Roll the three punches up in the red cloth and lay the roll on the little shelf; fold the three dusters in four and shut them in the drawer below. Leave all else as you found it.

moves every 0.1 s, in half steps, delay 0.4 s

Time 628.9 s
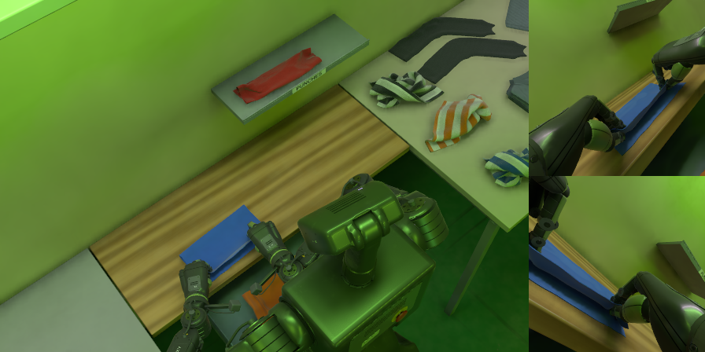C557 R469903466474576560453436561000t513541626i525547625m507551626r490543556l478542551e546870475 L436904437505584553521552417000t515463625i524452625m505452626r490457556l478459551e420851322

R503496499t500491500r500500502l500500502 L501496498t500508500r500500502l500500503
R507496495498494503500i500504499r500500502 L502496492m500496500r500500502
R517496491497488505500i500501500r500500502l501500502 L502496485i499499500
R522498489497486505500r500500502 L501496482r500501501
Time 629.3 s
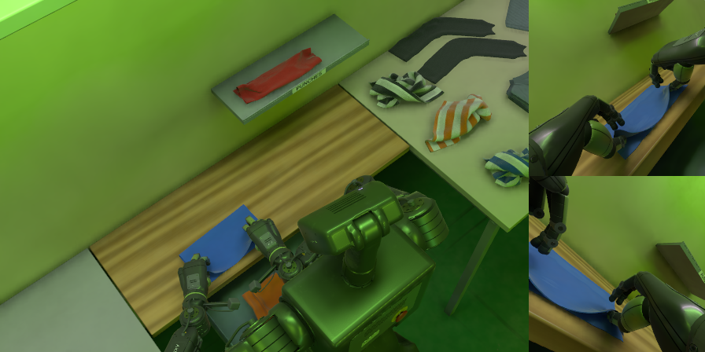C557 R469901467474576560453436561026t515526624i524566626m506568625r490541562l478539556e548872475 L436903437505584553521551417026t515474624i525433626m506434625r490459563l479461558e419850322

R522498489497486505500r500500502l500500502 L502496480r500501501
R521498491495486504500 L500496479
R522496489495486504500r500499501l500500501 L499496477
R525490489495486504500r500499501 L499492474
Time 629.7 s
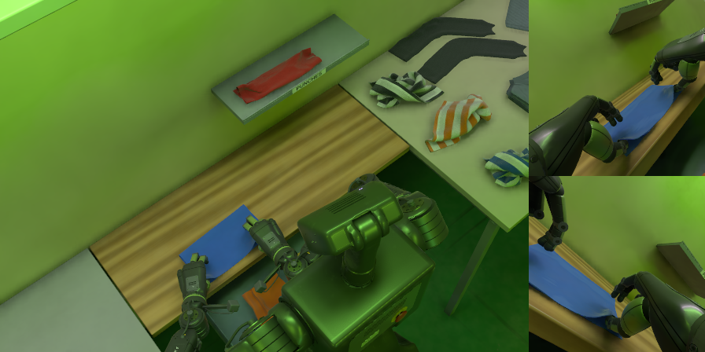C557 R471901465468576557450436558033t515523625i524571625m506571625r490541564l479539558e552871477 L436902434505584553520551417033t515477624i524429625m506430625r490459565l479461559e420849320

R530486487496486503500 L499486469e499466477
R534482489496486503500 L498482467
R533480491497488505500 L497482469
R521486496 L499488481
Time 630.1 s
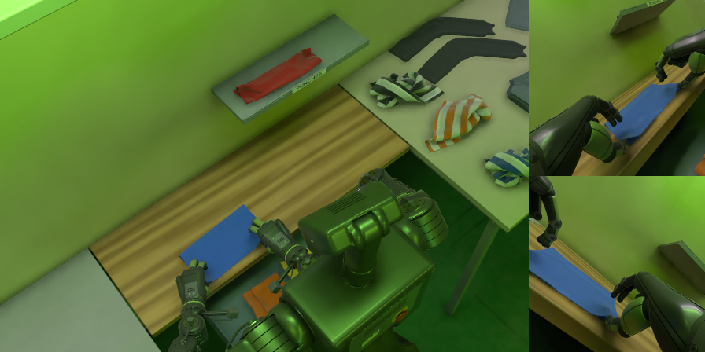C557 R475900462460577550446436555033t515523625i524571626m506571625r490541566l478539560e559870480 L435901430505584553520552417033t515477624i523429626m506430625r490460566l479461559e421846316

R508494498499498502500 L501494494
R502498501e495494504
hold
hold
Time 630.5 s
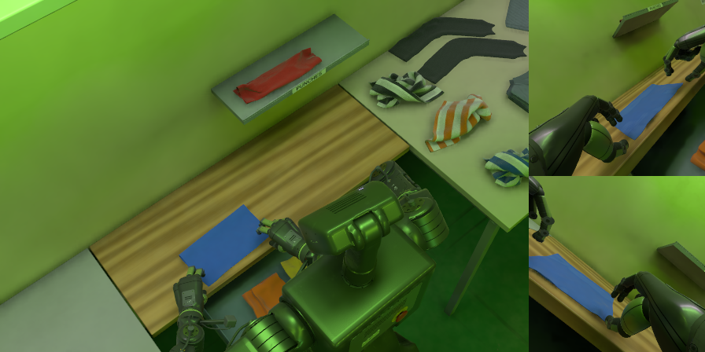C557 R481897460455577546443436552033t515523625i524571626m506571625r490540566l478539560e566867483 L435898424505584553520551417033t515477624i523429626m506430625r490460566l479461559e420838311

hold
hold
R515496502500494500500 L503494506497504501500t500512500i500488500m500488500
R529496505501490503500 L505488512494510503500t500522500i500477500m500477500
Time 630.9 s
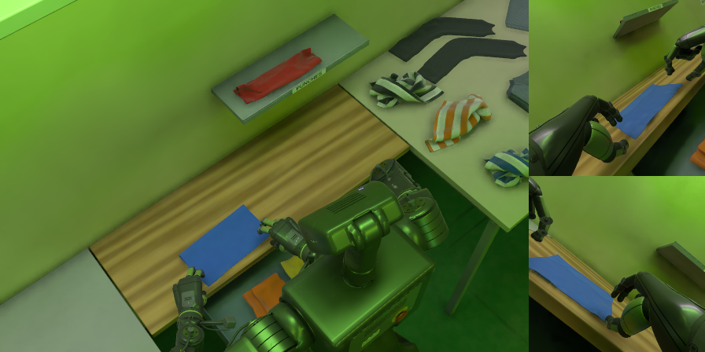C557 R481897460455577545443436552033t515523625i524571626m506571625r490540566l478539560e566866484 L434898424505584553520551417033t515477624i523429626m506430625r490460566l479461559e420838311

R543494508502486505500 L508484518491514504500t500520500
R551494508502482505500 L511482522491518504500
R554494505502480505500 L511480522489520503500
R555494504502480505500e572456515 L509480521489518503500
R556496502503480506500e572452511 L508482523489518503500
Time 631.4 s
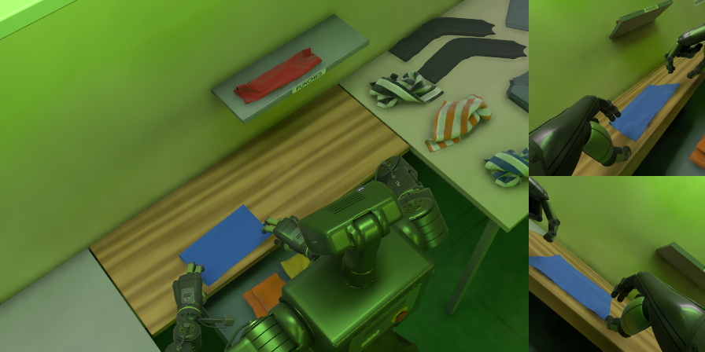C557 R486896461450576543441435548033t515523625i524571626m506571625r490540566l478539560e573863486 L435897426507587550515548414071t515496624i524409626m506410626r490460566l479461559e418837314

R555496501502480505500 L510484524489518503500e477478540
R553498500502480505500 L510486524489518503500e479480541
R553498500502480505500e579458487 L511490522489520503500
R555500496502482505500e582464477 L510490524491520504500
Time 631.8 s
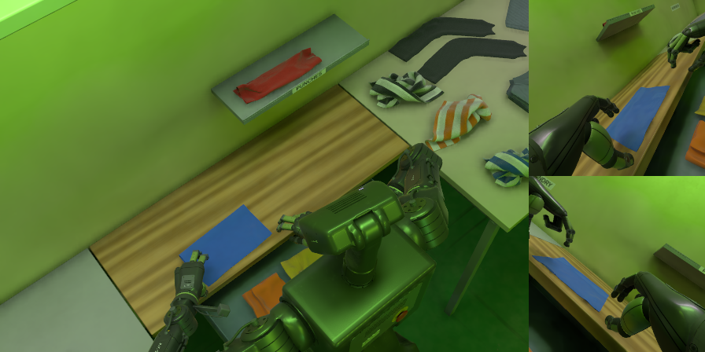C557 R497895462442573536437431537033t515523625i524571626m506571625r490540566l478539560e589854489 L437894430511590541501541409078t515500624i523407626m506407625r490460566l479461559e413832321

R556500495502486505500e578468471 L510492524490518506500
R556502495502488505500e570470469 L511496522490518506500
R558502496501488507500e557466472 L511496522492520507500
R560504495501488507500e550466473 L510498524492520507500e485448567
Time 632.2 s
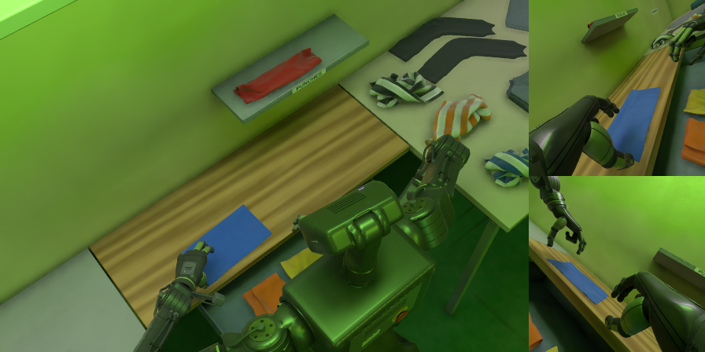C557 R508895461434570528436429527033t515523625i524571626m506571625r490540566l478539560e606845487 L439892435514593533488535407078t515500624i523407626m506407625r490460566l479461559e408826331

R561504493502490505500e545468473 L510498524492518507500e491450569
R559506489502490505500e539472476 L510500524493518508500e497462563
R558508487502490505500 L508500523493518508500e499492543
R553508484501490507500 L511502522494520506500e498512531
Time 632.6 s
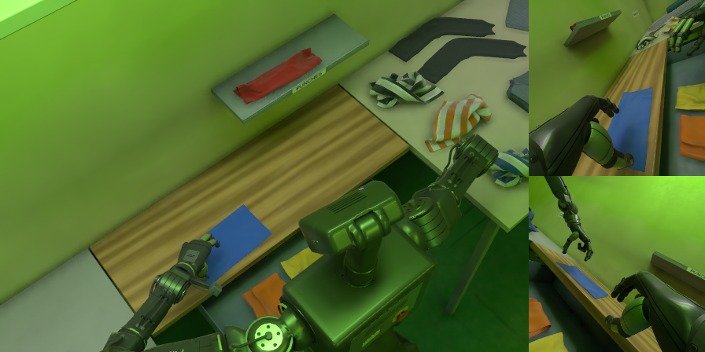C557 R520895460429567523437425521033t515523625i524571626m506571625r490540566l478539560e619838481 L441891440514596525473528408078t515500624i523407626m506407625r490460566l479461559e405815344

R548508479501490507500 L512502523494520506500e498518531
R542508475502490505500e511496488 L511502525494520506500
R536510470503492506500e509510489 L513504526493520508500
R531514465502498508500 L514504524494518506500
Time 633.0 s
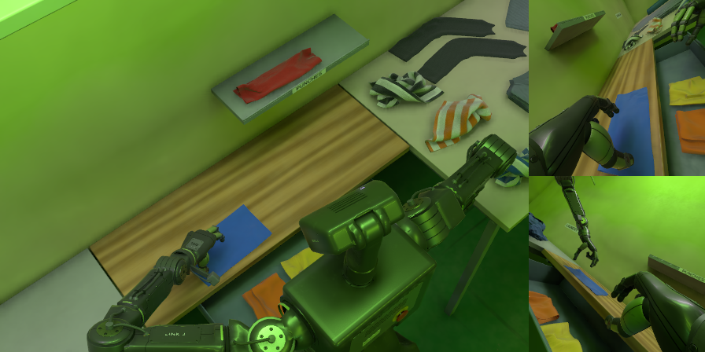C557 R532897457425563518439423515033t515523625i524571626m506571625r490540566l478539560e626832476 L443892445512598518459521411078t515500624i523407626m506407625r490460566l479461559e404812355

R529514461501504510500 L514502524494518506500
R529520461503508511500 L514506524494518506500
R527524460503508511500 L516508525493520508500
R527528460503508511500e488558484 L516512525493520508500
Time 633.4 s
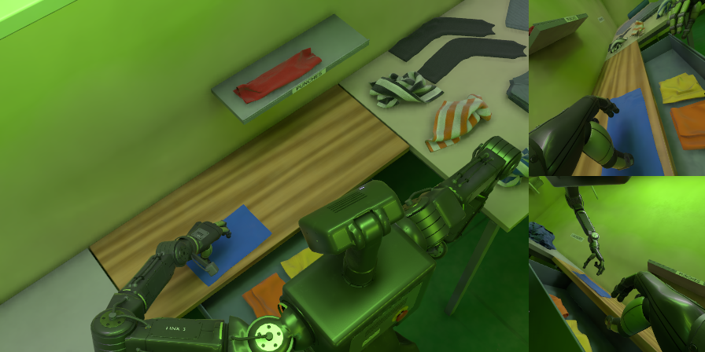C557 R540899451421559516442419511033t515523625i524571626m506571625r490540566l478539560e627834475 L445893450509599511446515417078t515500624i523407626m506407625r490460566l479461559e405816362

R525530459502508508500 L516514525494518506500
R524528461502508508500 L515522522494516506500
R521526463502506508500 L516528520496514507500e515510547
R514520471502504505500 L512528516497510505500
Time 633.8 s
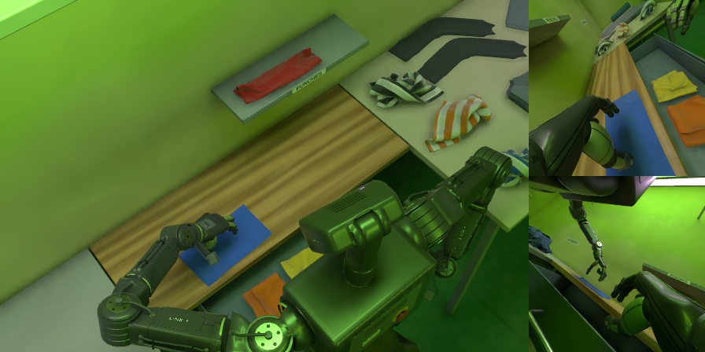C557 R546904443417552521450415513033t515523625i524571626m506571625r490540566l478539560e624845473 L448895456505600505434507426078t515500624i523407626m506407625r490460566l479461559e406818372

R510514478503504504500 L508522509498508503500
R505506487501502503500 L504510505499504502500
hold
L501498498500500500500
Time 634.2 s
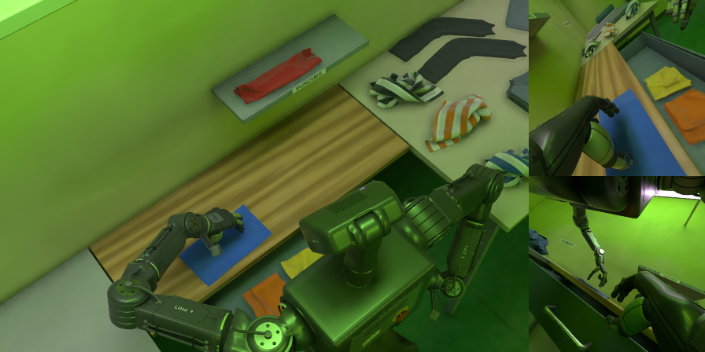C557 R551910436415547526455412514033t515523625i524571626m506571625r490540566l478539560e621856469 L451901460501600501426502433078t515500624i523407626m506407625r490460566l479461559e409821382

hold
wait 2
R498500499 L497498498
L495498497
R498500499
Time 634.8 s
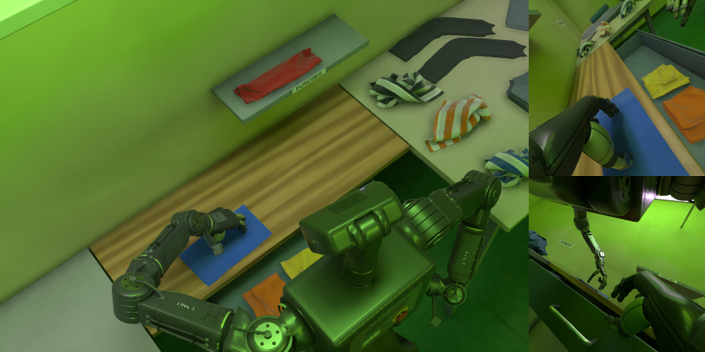C557 R551911435415546527456411514033t515523625i524571626m506571625r490540566l478539560e621858468 L452903461501600500425501434078t515500624i523407626m506407625r490460566l479461559e410822384

R498498499
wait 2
L501504498
L501510498
L499514497
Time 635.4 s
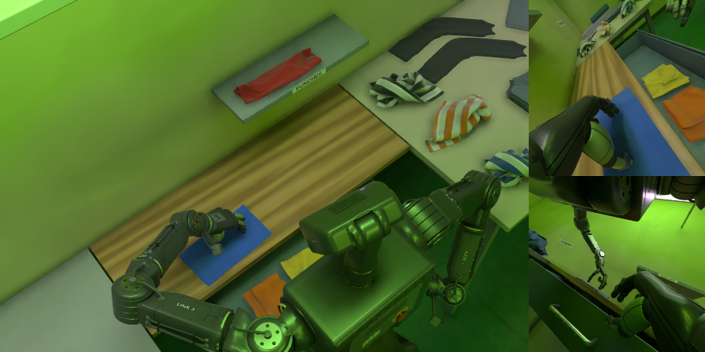C557 R551911435415546526456411514033t515523625i524571626m506571625r490540566l478539560e620858468 L451903461501600500425501434078t515500624i523407626m506407625r490460566l479461559e410822383

L499514497
L499514497
L499512497
L499506497
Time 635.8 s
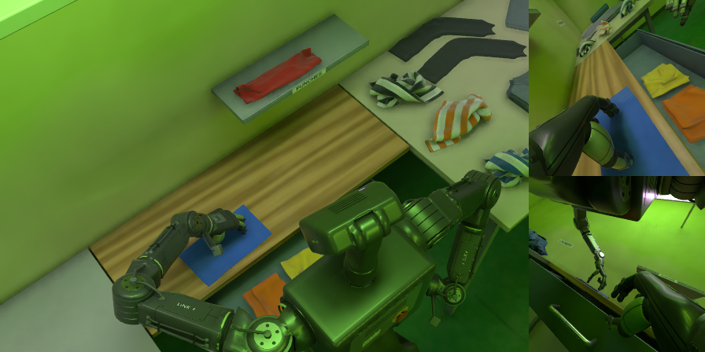C557 R551911435415546527456411514033t515523625i524571626m506571625r490540566l478539560e620858468 L452905461501600500425501434078t515500624i523407626m506407625r490460566l479461559e410824384

hold
hold
Lt500493500i500505500m500506500
Lt500487500i500511500m500512500
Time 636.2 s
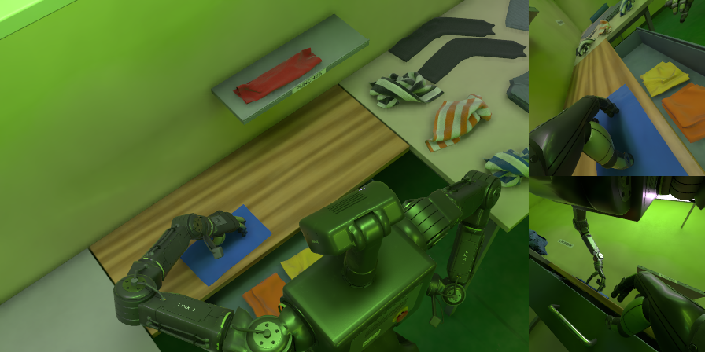C557 R551911435415546527456411514033t515523625i524571626m506571625r490540566l478539560e621858468 L452907461501600501425501434078t515500624i523407626m507407625r490460566l479461559e410825384

Lt500487500i500511500m500512500
Lt500487500i500511500m500512500
Lt501488500i500512500m500511500
Lt501496500i500502500m500501500
Lt501489499i500505499m500505499r500500498l500500498
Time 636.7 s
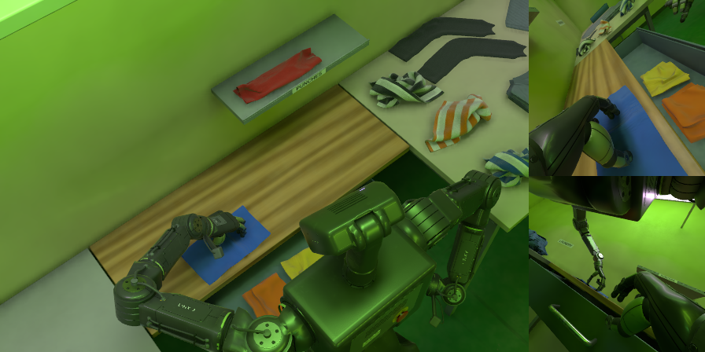C557 R551911435415546527456411514033t515523625i524571626m506571625r490540566l478539560e621858468 L452907461501600501425501434060t514491624i523416626m507416625r490460566l479461559e410825384

Lt502481497i499509499m499509498r500500497
Lt502481496i499510498r500500497l501500497
Lt501485496i499510498m500509498r500500497
Lt500495499i500506499m500505499r500500497l501499498
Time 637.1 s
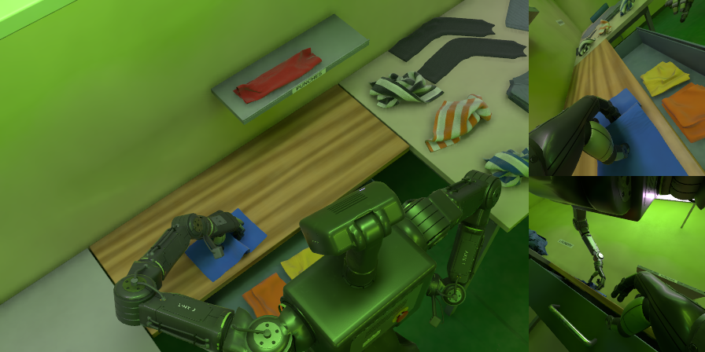C557 R551911435415546527456411514033t515523625i524571626m506571625r490540566l478539560e620858468 L452907461501600501425501434044t515482624i524423625m507424625r490460565l479461559e410825384

Lt499502502i500502501m500502501r500500497l501499498
Lt499506503r500500497l500500498
Lt499506502i501500501l500500498
L499502497m500500501r500499499
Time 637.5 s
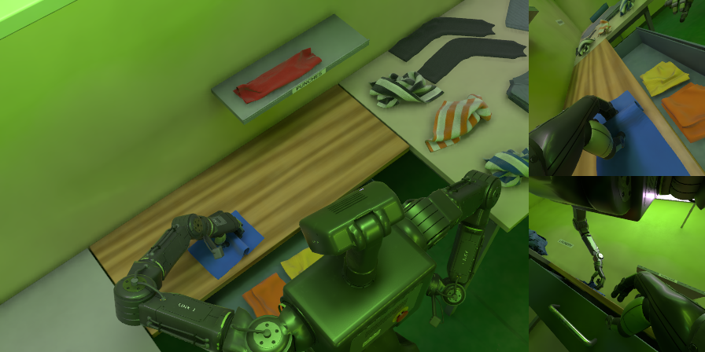C557 R551911435415546527456411514033t515523625i524571626m506571625r490540566l478539560e621858468 L452907461501600500425501434012t516462620i523435623m506436623r490460561l479460556e410825384

Lt500503501r500498500l500499500
Lt500503501r500499501l500500501
Li500499501r500500502l500500502
Lr500500503l500501503
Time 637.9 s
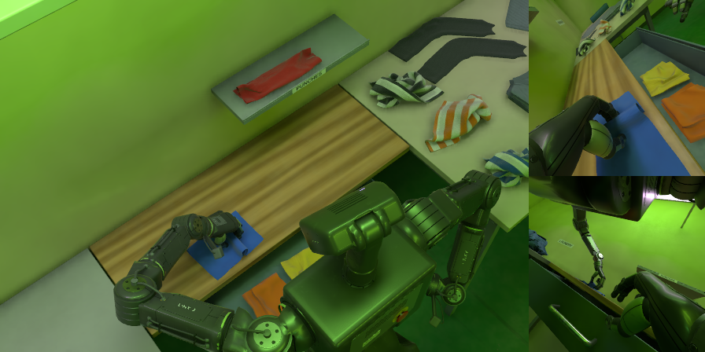C557 R551911435415546527456411514033t515523625i524571626m506571625r490540566l478539560e621858468 L452907461501600501425501434017t515468623i523436624m506436624r490460559l479460553e410825384

Lr500500503
Lt500502501r500500503l501501502
hold
Ll500500501
Ll500500501
Lt500497500i500502500m500502500
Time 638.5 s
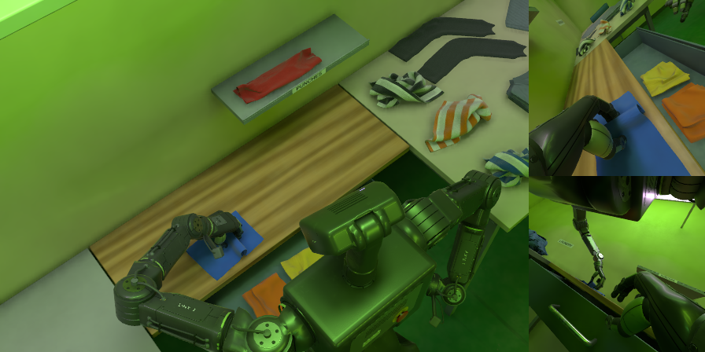C557 R551911435415546527456411514033t515523625i524571626m506571625r490540566l478539560e621858468 L452907461501600501425501434019t515470624i523436625m506436625r490459563l479461557e410825384

Lt501491498i500505499m500505499r500500499l500500499
Lt502484495i499508498m500509497r499500497l501500497
Lt502484494i499509497m500509497
Lt501489496r500500497l501499498
Lr500499497l500499498
Lt501491497i499505499l500500498
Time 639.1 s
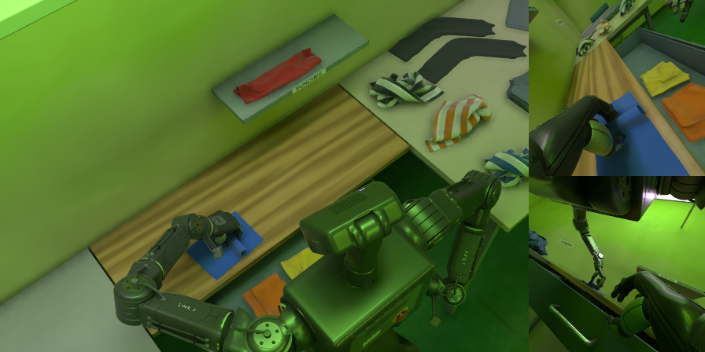C557 R551911435415546527456411514033t515523625i524571626m506571625r490540566l478539560e620858468 L452907461501600500425501434006t516461622i523440624m506441623r490459563l479461557e410825384

Lt501490497i499506499m500505498r500499497l500500498
Lm500506498l500499498
Lt501489496i500507498r500499498
Lm499507498
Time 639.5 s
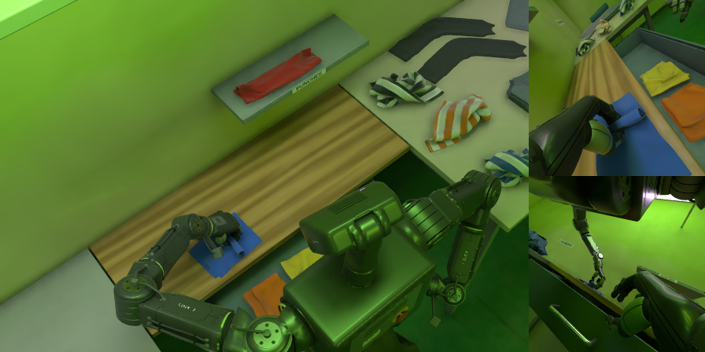C557 R551911435415546527456411514033t515523625i524571626m506571625r490540566l478539560e621858468 L452907461501600500425501434001t516459621i523442624m506443623r490458559l479460554e410825384

Ll500499499
Lt500488496i499507498m499507497
Lm500507497
Li498508498
Lt501487495m500508497
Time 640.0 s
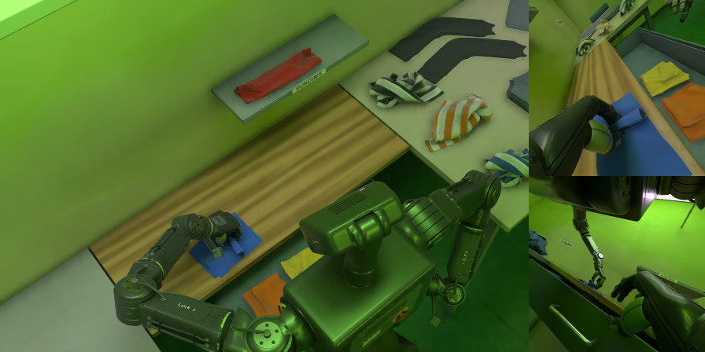C557 R551911435415546527456411514033t515523625i524571626m506571625r490540566l478539560e621858468 L452907461501600500425501434001t517459622i524443624m506443624r490457556l478458551e410825384

hold
Lt501486495i499509497
hold
L499498497m499508496
L499486497m499509496
L499472497t500485494
L498458499e497468496
L499452497
L501450498i498510497
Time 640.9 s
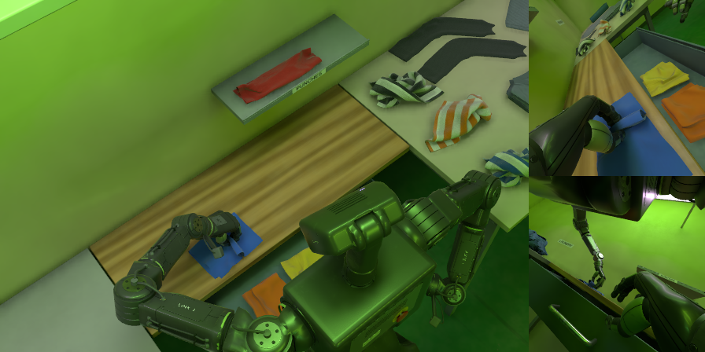C557 R551911435415546527456411514033t515523625i524571626m506571625r490540566l478539560e620858468 L452906461501600500425501434000t517459623i524443625m506444624r490457556l478458551e410825383

L501456498
R499498497 L500452500
L501452498i498510496m499508496
L504454497501502498500t501484493
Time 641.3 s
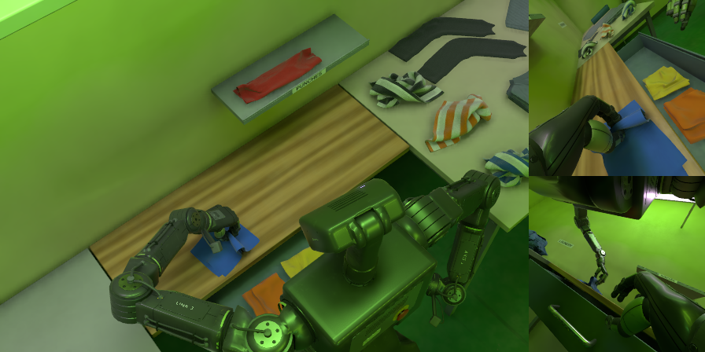C557 R551911435415546526457411514033t515523625i524571626m506571625r490540566l478539560e620858467 L452897461501600500425501434000t517459623i524443625m506445624r490457556l478458551e409818382

L510456499
L515458502501502498500e501478498
L521458503502502497500e504476505
L527460501502502497500
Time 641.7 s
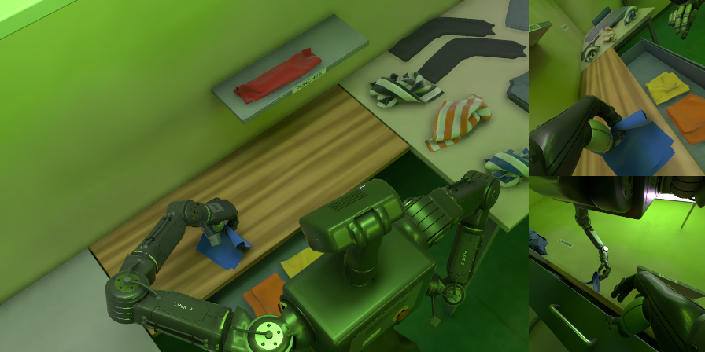C557 R551911435415546527456411514033t515523625i524571626m506571625r490540566l478539560e620858467 L452887461501600501424501435000t516460623i523444625m506445624r490457556l478458551e409814380

L528460504
L526466503501502498500
L521474503
L518480501503500499500
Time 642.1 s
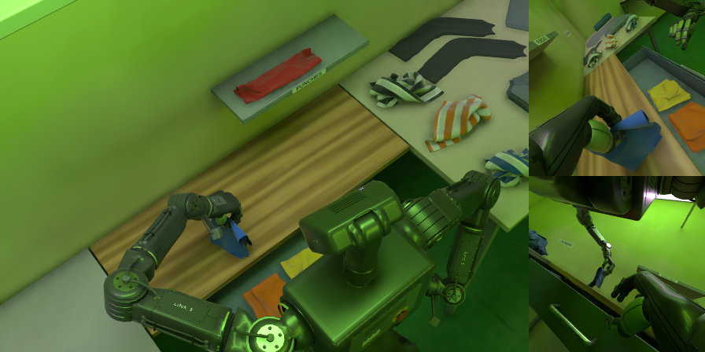C557 R551911435415546527456411514033t515523625i524571626m506571625r490540566l478539560e620858468 L456879462503600502424503436000t516460623i523444625m506445624r490457556l478458551e409809381

L513486501503500499500
hold
hold
hold
